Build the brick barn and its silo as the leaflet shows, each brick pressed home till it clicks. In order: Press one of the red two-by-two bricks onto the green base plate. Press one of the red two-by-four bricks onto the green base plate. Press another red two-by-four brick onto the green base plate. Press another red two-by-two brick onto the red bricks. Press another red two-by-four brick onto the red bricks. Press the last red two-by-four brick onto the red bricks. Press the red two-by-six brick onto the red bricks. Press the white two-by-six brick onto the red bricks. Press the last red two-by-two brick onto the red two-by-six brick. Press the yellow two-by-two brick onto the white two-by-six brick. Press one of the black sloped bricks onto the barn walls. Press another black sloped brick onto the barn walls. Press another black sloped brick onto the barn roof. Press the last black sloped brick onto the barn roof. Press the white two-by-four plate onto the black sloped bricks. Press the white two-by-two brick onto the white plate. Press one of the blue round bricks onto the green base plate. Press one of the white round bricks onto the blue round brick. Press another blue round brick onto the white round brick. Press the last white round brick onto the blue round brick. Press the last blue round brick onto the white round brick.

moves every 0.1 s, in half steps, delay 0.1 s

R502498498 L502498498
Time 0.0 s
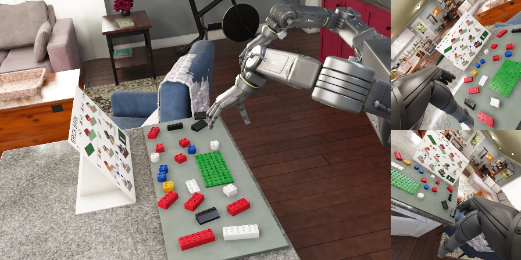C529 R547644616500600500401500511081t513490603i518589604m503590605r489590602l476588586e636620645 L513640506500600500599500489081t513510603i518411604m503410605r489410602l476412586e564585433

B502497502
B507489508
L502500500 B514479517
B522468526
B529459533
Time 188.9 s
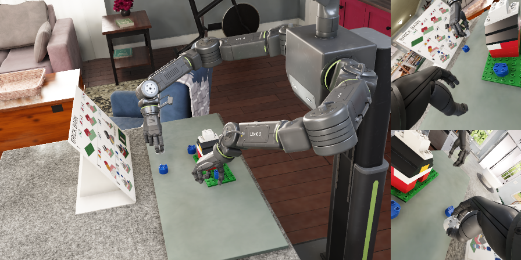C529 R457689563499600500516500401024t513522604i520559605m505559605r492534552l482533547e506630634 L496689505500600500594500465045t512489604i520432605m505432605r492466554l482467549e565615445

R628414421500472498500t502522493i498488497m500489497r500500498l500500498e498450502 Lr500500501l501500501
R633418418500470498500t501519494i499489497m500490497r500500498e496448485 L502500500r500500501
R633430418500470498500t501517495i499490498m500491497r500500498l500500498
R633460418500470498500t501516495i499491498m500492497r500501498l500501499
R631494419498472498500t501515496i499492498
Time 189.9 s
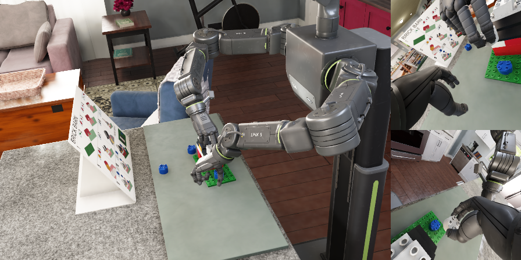C529 R501681535500600501547501412025t513521604i520559605m505559605r491535547l482535543e504624624 L496689504500600500594500465045t512489604i520432605m505432605r492466555l483467550e565616445

R513574496i498487497m500488496
R506560501
R504542503t502523492m500489496
R502526502t502522493i499488497
R502514502t502520494i499489497m500490497
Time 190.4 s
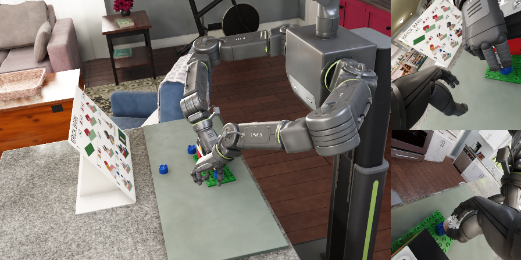C529 R503692534500600501549500413024t513522604i519559605m505559605r492536547l482535543e504630622 L496689504500600500594500465045t512489604i520432605m505432605r492466555l483467550e565616445

Rt501519494i499490497m500491497
Rt501518495i499491498m500492498
Rt501517495
hold
Rt501516495
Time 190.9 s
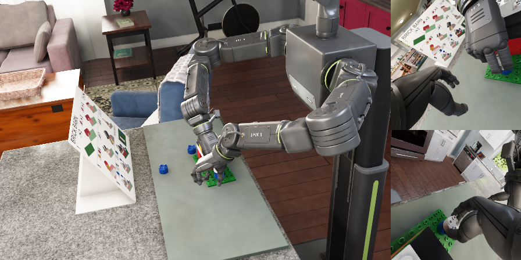C529 R503694534500600501549500413025t513521604i520559605m505559605r492536547l482535543e504631622 L496689504500600500594500465045t512489604i520432605m505432605r492466555l483467550e565616445

Rt501517495
Rm500491497
Rt502519494i499489497
hold
L501498504
Rm500490496
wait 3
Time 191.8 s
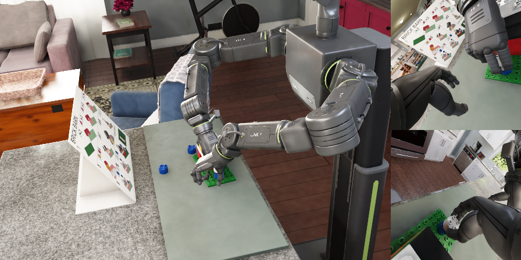C529 R503694534500600501549500413025t513521604i520559605m505559605r492536547l482535543e504631622 L496689504500600500594500465045t512489604i520432605m505432605r492466555l483467550e565616445

R501504504498498502500
R501508504496496501500
R501508504496500501500
hold
R503502505500496500500
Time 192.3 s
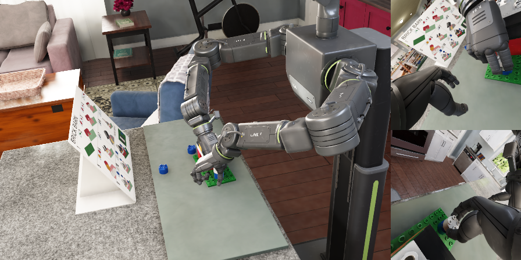C529 R503695534499600499549499413025t513521604i520559605m505558605r492536547l482535543e504632623 L496689504500600500594500465045t512489604i520432605m505432605r492466555l483467550e565616445

R505502505500488500500
R501500504500498500500
R500500502500510500500
R498500500500504500500
R502500498500492500500
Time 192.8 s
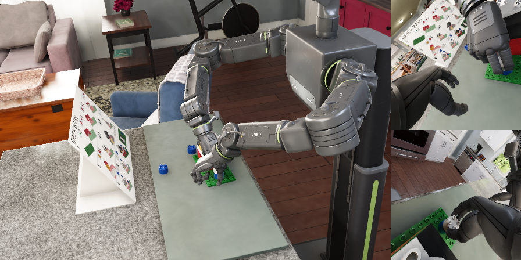C529 R503696534499600499549499413025t513521604i520559605m505558605r492536547l482535543e504633623 L496689504500600500594500465045t512489604i520432605m505432605r492466555l483467550e565616445

R504500499500496500500e499498492
R506500501500508500500
R504500503500506500500
R503504505500496500500t502524491i498487496m500489496
R501508504t504533485i497482494m500484494
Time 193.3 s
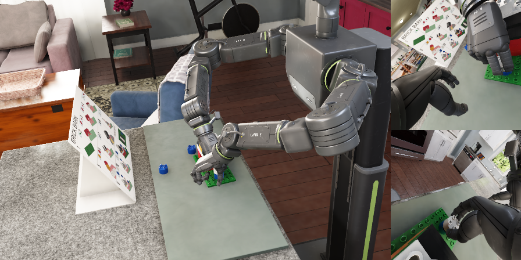C529 R503696534500600499550499413024t513521604i520558605m505558605r492536547l482535543e504632622 L496689504500600500594500465045t512489604i520432605m505432605r492466555l483467550e565616445

R501514504500498500500t504535484
R502518502i497480493m500482493 L500500502
R502520502
Rt504533485i498481494m499483494
Rt504532486i499482494m499485494
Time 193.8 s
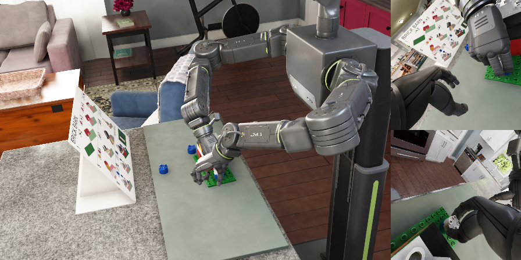C529 R503697534500600499550499414024t513522604i519558605m506558605r492536547l482535543e504633622 L496689504500600500594500465045t512489604i520432605m505432605r492466555l483467550e565616445

Rt504531487i499483495m499485495
Rt504530488
Rt503529488i498485495
Rt503529489i498485496
R501512504t503528489m499486495
R501506504
R501500504t502521493i498489497m500489496
R502498502t501507498i499496499m501496499
R502498502t500499500i501500500m501500500 L502498502
R502496502t500499500i500501500m500501500
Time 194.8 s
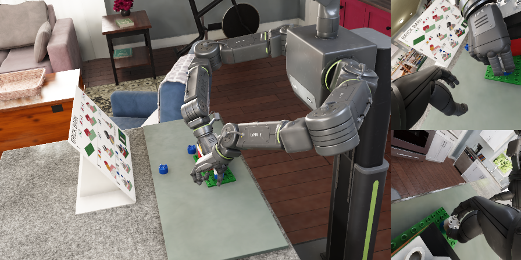C529 R503697534500600499550499414026t513521604i520559605m505559605r492536547l482535543e504633622 L495689504500600500594500465045t512489604i520432605m505432605r492466555l483467550e565616445

R501490504t500499500i500502500m500502500
R501464504t500498500i500502500m500502500
R502436502t500493500i500505500m500505500r500499501l500500501e497462506
R502414502t500492500i500507500m500507500r500499504l501498502
R499404504502502500500t500497500i499503500m500503500r500499503l500498504 L501496504
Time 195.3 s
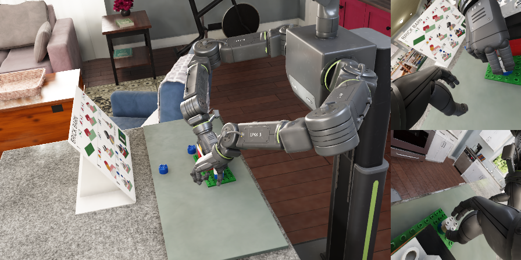C529 R503691534500600499550499414036t513515604i521564605m505564605r492535548l482535543e504629623 L495689504500600500594500465045t512489604i520432605m505432605r492466555l483467550e565616445

R490400515502508500500t500496500i499504500m500503500r500499505l500499503 L499482518
R471400530502520498500i499501500r500499504 L494464540
R443414559500538498500t500498500i500501500r500499504l500500501e513444564 L487450577
R417434587500556498500r500500502l500500501e520452586 L480442614
R394472608500572500500l500500501e526470599 L473440646
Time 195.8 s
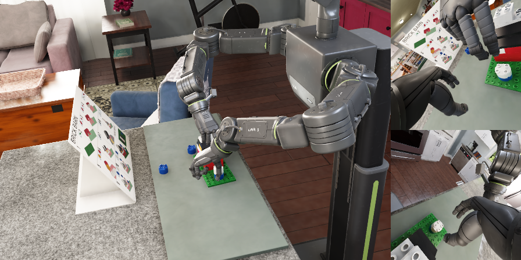C529 R499674537500600500543500410045t513511604i520568605m505568605r492534554l482533547e505620628 L495685509500600500594500465045t512489604i520432605m505432605r492466555l483467550e562614447

R384506621500580500500r500500501l501500501e531486597 L471442664
R377532624500584500500l501500501e532500589 L470442671
R375542626500586500500l500500501e532502577 L469444673
R375546626500586502500l500500502e528504562 L471452674
R377548624502586502500 L472468672
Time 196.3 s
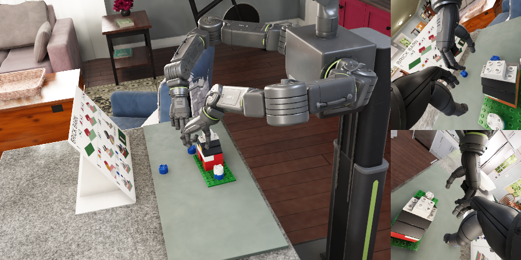C529 R474675562501600500487500401045t513511604i520568605m505568605r492534556l482533548e512617649 L488672542500600499594499466045t512489604i520432605m505432605r492466555l483467550e539605471

R380550622502584502500 L472494670e427504647
R387550613502578502500 L473520662e437522647
R408550594502564502500 L479550634e449542630
R434548567502546502500 L484572601e464554600
R462534539502528502500 L492586559e477560563
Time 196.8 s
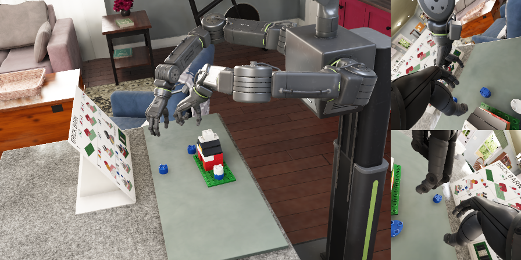C529 R454684582501600500442500418045t513511604i520568605m505568605r492534556l482533550e514618654 L482673571501600499594499465045t512489604i520432605m505432605r492466555l483467550e528607493

L496592526e484560540
L501594506
L502590498
R502500498 L504566499
L502538498
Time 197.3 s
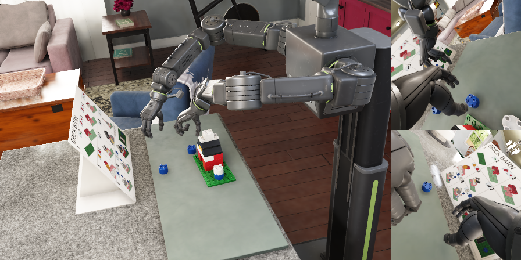C529 R449688587500600500433500426045t513511604i520568605m505568605r492534556l482533550e514619654 L481690578500600499594499465045t512489604i520432605m505432605r492466555l483467550e525618503

hold
hold
hold
hold
hold
hold
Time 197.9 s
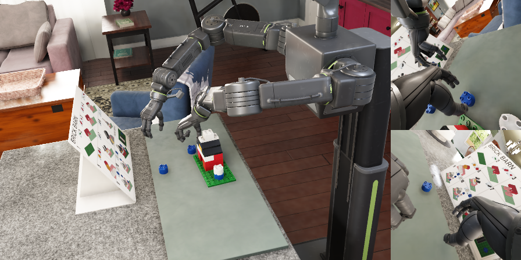C529 R449689587500600500433500426045t513511604i520568605m505568605r492534556l482533550e514619654 L481695578500600500594500465045t512489604i520432605m505432605r492466555l483467550e524622503

R503498494 L503498496
L503498494
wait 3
R504498499
hold
L502502498
L504516499
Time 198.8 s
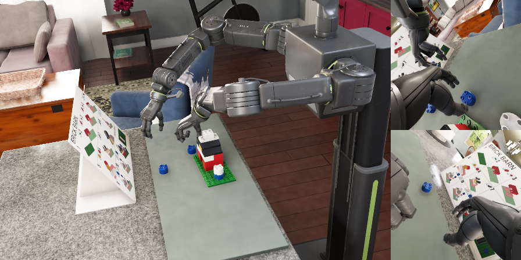C529 R449689587500600500433500426045t513511604i520568605m505568605r492534556l482533550e514619654 L481695578500600499594500465045t512489604i520432605m505432605r492466555l483467550e524622503

L504534499
L504544499
L502544498t500497500i500503500m500502500
L502532498t500491500i500508500m500508500
Li500509500m500509500
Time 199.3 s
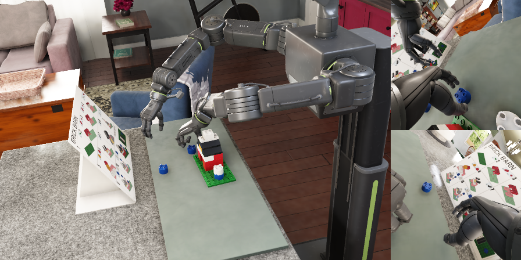C529 R449689587500600500433500426045t513511604i520568605m505568605r492534556l482533550e514619654 L481702578500600499594500465039t512486604i520435605m505435605r492466555l483467550e524627504

Lt501489498i500505499m500505499r500500499l500500499
Lt501500500i500502500m500501500r500501500l500501500
Lt500499500i500501500m500501500
Lt501484496i499510498m500509498r500500499l500500499
Lt503468487i498517495m499516494r500500497l500500498
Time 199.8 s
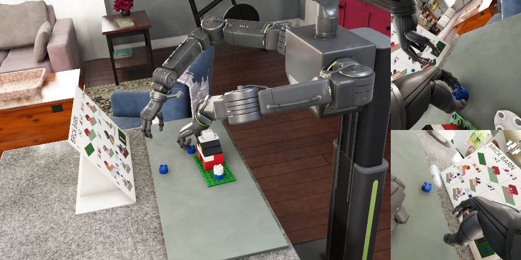C529 R449689587500600500433500426045t513511604i520568605m505568605r492534556l482533550e514619654 L481703578500600500594500465028t513481604i520440605m505440605r492467555l482468550e524627504

L502494498t505462482i498520493m499519492l501500498
L502470498t504465483m499517492r500500498l501500498e498476500
L502442498t504466484m500518492r500500498l501500498e501456494
L502420498t503469486i497518494m500517493r500500498l500500498
L504410499t503473489i497516495m500514495r500500498l500500498
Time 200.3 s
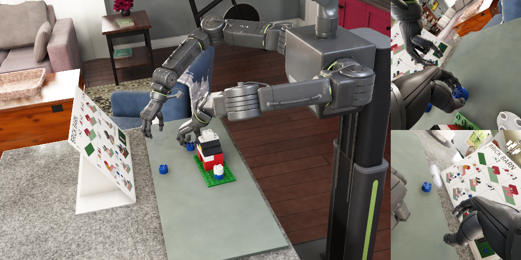C529 R449689587500600500433500426045t513511604i520568605m505568605r492534556l482533550e514619654 L481698578500600500594500465024t513478604i521442605m505441604r492467552l483467547e524625503

L502406498t502477492i498513497m499512496r500500498l500500498
L505404497t502480494i498512497m499510497r500500498
L510404485500496500500t501482495i498511497r500499498l500499498e511440479
L518404470500494500500t501484495i499510497m500509497e517434466
L533404440500486500500t501485496i499509498m500507498e526432441
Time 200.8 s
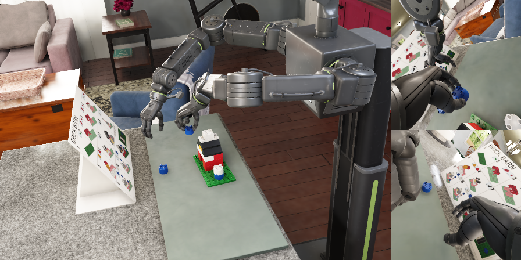C529 R449689587500600500433500426045t513511604i520568605m505568605r492534556l482533550e514619654 L481680577500600500594500466025t513479604i520442605m505442605r492466549l482467544e525614500

L547410410500480500500i499508498r499499499l500499499e538432415
L561434383500474500500t502482495i499509498m500508498e547446396
L570462364500472498500t502480494m500509497e554464386
L573488357500470498500t502478493i498511497m500510496r500499499l500499500e559482383
L575508355500468498500e562498388
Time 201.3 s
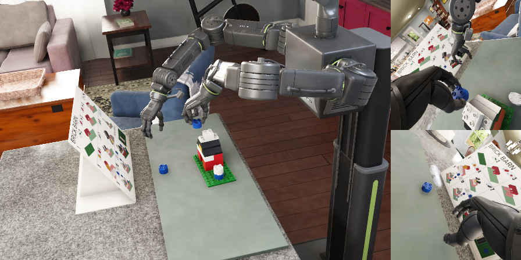C529 R449689587500600500433500426045t513511604i520568605m505568605r492534556l482533550e514619654 L492667555499600500598501482025t513479604i520442605m505442605r491465547l482465543e535601480

L569532366500470500500t502479493e559514397
L561556385498474498500r500499500
L546574416498482498500
L530582446498488498500
L518584470
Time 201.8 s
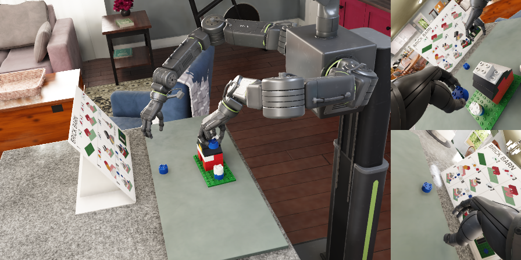C529 R449688587500600500433500426045t513511604i520568605m505568605r492534556l482533550e514619654 L502676535500600500600500497025t513479604i519442605m505442605r492464547l482465543e543607464

L510582487e488550500
L507566497
L504546499t501480494i499511497m500509497
L504526501
L502514498
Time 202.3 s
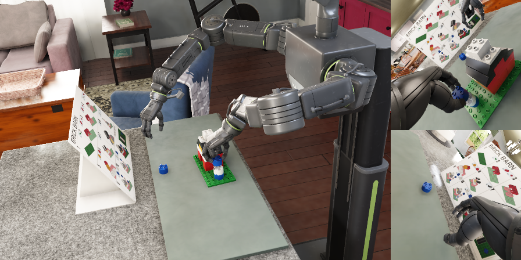C529 R449689587500600500433500426045t513511604i520568605m505568605r492534556l482533550e514619654 L503688533500600500600500499025t513479604i520442605m505442605r492464547l482465543e542613464

hold
Lt501482494i499510497
L502500500t501482495i499510498
Li499509498m500508497
hold
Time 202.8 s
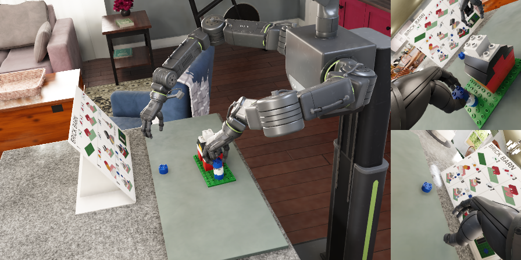C529 R449689587500600500433500426045t513511604i520568605m505568605r492534556l482533550e514619654 L503690533500600500600500499025t513479604i520442605m505442605r492464547l482465543e541615465

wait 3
L504504499
L504506499500502500500
L504508501500504500500
L502506500500506500500
L502504498500498502500
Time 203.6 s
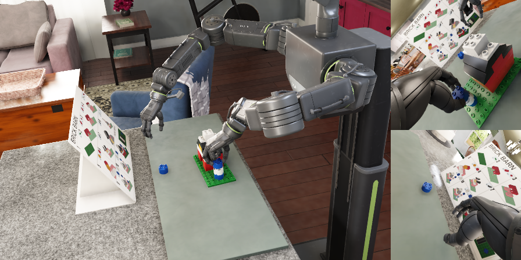C529 R449689587500600500433500426045t513511604i520568605m505568605r492534556l482533550e514619654 L503691533500600500600500498025t513479604i520442605m505442605r492464547l482465543e541615465

L503500496500490502500
L506500499500498502500
L506500503500510500500
L503500505500504500500t503482495
L500500502500492500500
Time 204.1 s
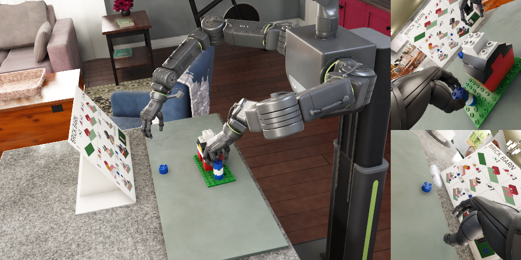C529 R449689587500600500433500426045t513511604i520568605m505568605r492534556l482533550e514619654 L504691533500600500600500498025t512479604i520442605m505442605r492464547l482465543e541616464

L498500500500496500500e495498505
L498500498500508500500t503480494i498510497m500509497e505496493
L503502496500506500500e505498493
L505504497502496500500t503476491i498512496m500511496e500502500
L504510499t504466485i498518494m499516494
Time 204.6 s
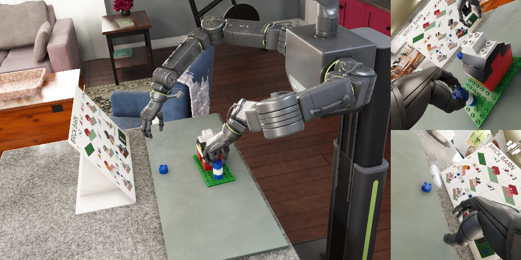C529 R449689587500600500433500426045t513511604i520568605m505568605r492534556l482533550e514619654 L503691533500600500600500496025t513479604i520442605m505442605r492464547l482465543e541616464

L504514501500498500500t504465484i498519494m499517493
L504518501t505465483i497520493
L502520498t505466484i497519493
L502516498t504468486i497518494m500516493
Lt504470487i498517494m500515494
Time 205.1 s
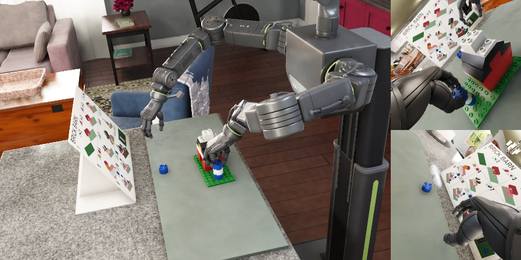C529 R449688587500600500433500426045t513511604i520568605m505568605r492534556l482533550e514619653 L503692533499600500600501498024t513478604i520442605m505442604r492464547l482465543e541617465

L502514498
Lt504471488i498516495m500514495
Lt503471488
hold
Li499515496
L504506499
L504500499t502477493i499511497m500511497
L502498498t501492498i499504499m500504499
L502498498t500501500i499500500m499500500
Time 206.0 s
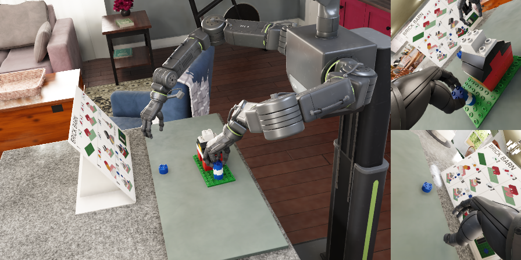C529 R449689587500600500433500426045t513511604i520568605m505568605r492534556l482533550e513619653 L503692533500600500600500498025t513479604i521442605m505442605r492464547l482465543e541617465

L504496499t500501500i499499500m500499500
L504490501t499501500i499498500m500498500
L504466501t500501500i499498500m500498500
L502438500t500506500i500494500m500494500r500501501l500501501
L503416508t500507500i500493500m500493500r500500503l500500502e510444501
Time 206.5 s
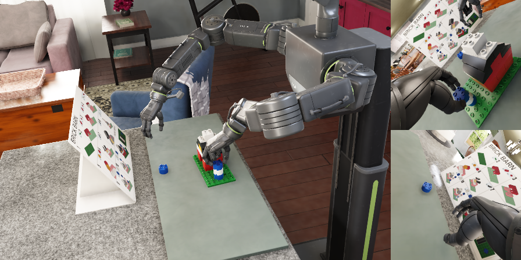C529 R449689587500600500433500426045t513511604i520568605m505568605r492534556l482533550e514619654 L503688533500600500600500498033t513483604i519438605m505438605r492464547l482465543e542614464

L503406521500502500500t500503500i500496500m500497500r500501504l500501503e507436509
L502402555500506500500t500503500i500497500m500497500r500501502e488432541
L501408591500508500500r500502503l501502504e473416577
L500432629500512500500r500501503e452428614
L498462655500514500500r500501503l501501503e440452637
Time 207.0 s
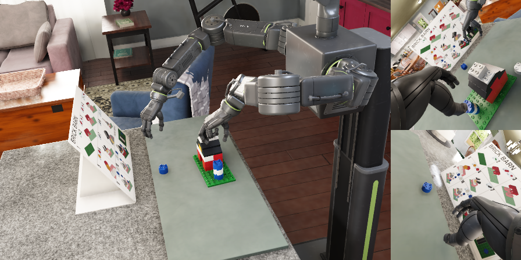C529 R449689587500600500433500426045t513511604i520568605m505568605r492534556l482533550e514619654 L503671545500600500600500494044t512489604i520433605m505432605r492466553l482467548e539600473

L499498667500514500500e434490650
L500526670500516500500r500500502l500500501e438520653
L503554652502514500500e447542644
L502574626502512500500e457564619
L504588585e466586580
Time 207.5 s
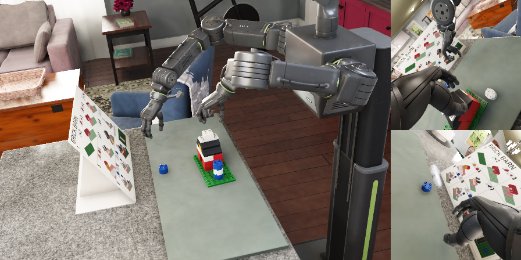C529 R449689587500600500433500426045t513511604i520568605m505568605r492534556l482533550e514619654 L502675575500600499599499485044t513489604i520432605m505432605r492466555l482467550e528602502

L503594549e474600543
L503596521e482614516
L501590506e488608500
L504568501e494578499
hold
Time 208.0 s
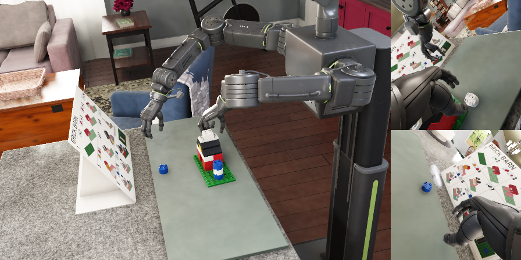C529 R449688587500600500433500426045t513511604i520568605m505568605r492534556l482533550e514619654 L502693582500600500599500483044t513489604i520432605m505432605r492466555l482467550e524621507

hold
hold
hold
hold
Re498504498 L502518498e501524496
L502534498e501538496
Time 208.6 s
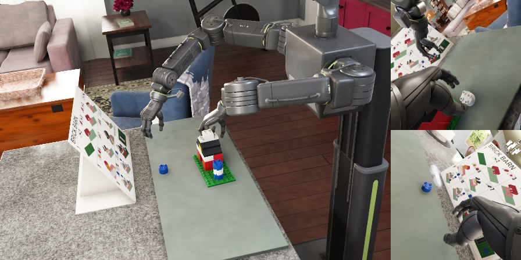C529 R449689587500600500433500426045t513511604i520568605m505568605r492534556l482533550e514619654 L503695582500600500599500483044t513489604i520432605m505432605r492466555l482467550e524623507

Re499500496 L502546498e503554494
L502546498t500497500i500503500m500502500e503550494
L502532498t500492500i500508500m500508500
Lt500495501i500506501m500506501
Lt501489499i500505500m500504500r500500499
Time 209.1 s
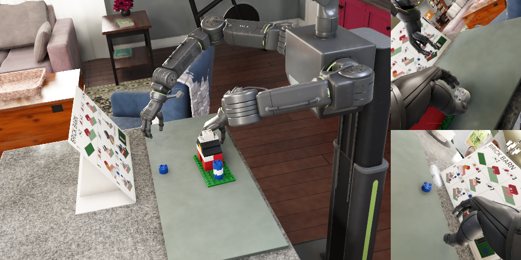C529 R449689587500600500433500426045t513511604i520568605m505568605r492534556l482533550e514619654 L502702582500600500599500483038t513486604i520436605m505435605r492466555l482467550e524631507

Lt500500501i500502500m500501500r500500501
Lt500497500i500505500m500505500r500500501
Lt500502500i500501500
Lt500495499i500503499m500502499
Lt502479494i499509497m500507497r500500498l500500499
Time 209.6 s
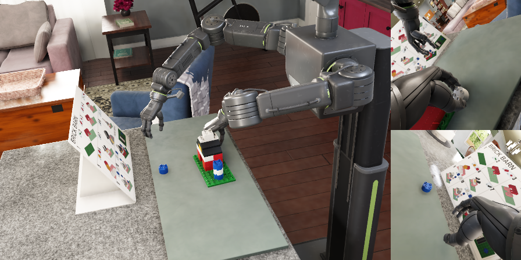C529 R449689587500600500433500426045t513511604i520568605m505568605r492534556l482533550e514619653 L503703582500600500599500483029t513482605i520441606m505442606r492466556l482467550e524632507

Lt503466487i498516495m500512494l501500498
L502494498t504466486i498517495m500514494r500500497
L502470498t503468486m500515494l501500498
L502440498t503471488m499514495r500500498l500500498e497448495
L502418498t503474491i498515496m499512496r500500498l500500498e498424500
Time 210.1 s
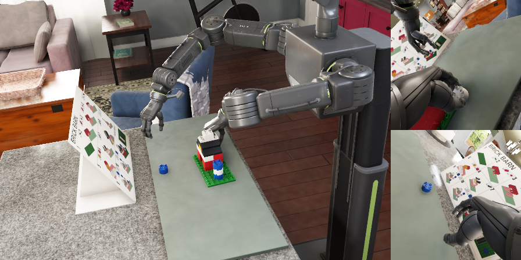C529 R449689587500600500433500426045t513511604i520568605m505568605r492534556l482533550e514619653 L503702582500600500599500483024t513478604i520442605m506441605r492466553l483467548e524631507

L502406498t502478493i498512497m500510497r500500498l500500498e501398504
L504402499t502482494i498511497m500508497r500500498e506394503
L505402497t502484496i499509498m500507498r500500498l500499498e510404499
L504402484500502500500t501486496i499508498m500506498r500500498e513422478
L503402466t501487497r500499498e521414463
